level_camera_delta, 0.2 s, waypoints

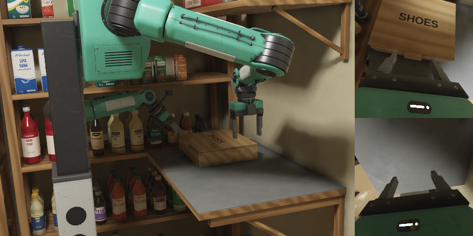R 235 381 1496, 1 100 0, 96 -1 29, 85. L -18 430 1808, 63 75 18, 28 -1 -96, 85. Base. Camera 560, -1 20 98, 100 5 0

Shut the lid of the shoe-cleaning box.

R500500500500500500500 L502460501 B500500500
